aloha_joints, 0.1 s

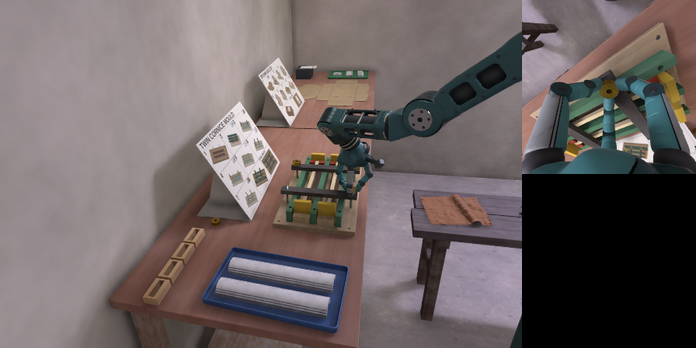R joints -41 40 43 -31 -108 -53, 460 262 90, 1 1 -100, -3 100 1, 22, tips 0 -19 151, 16 10 151, -16 9 151. Torso joints 835. Base. Camera -500 625 701, 88 -8 -47, -13 -99 -8
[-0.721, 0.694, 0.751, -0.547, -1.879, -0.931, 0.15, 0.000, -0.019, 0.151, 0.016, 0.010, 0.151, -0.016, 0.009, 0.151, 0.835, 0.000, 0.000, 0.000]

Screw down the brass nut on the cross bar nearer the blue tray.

[-0.692, 0.795, 0.553, -0.406, -1.925, -0.642, 0.05, 0.000, 0.006, 0.135, -0.014, -0.008, 0.126, 0.015, -0.009, 0.128, 0.835, 0.000, 0.000, 0.000]
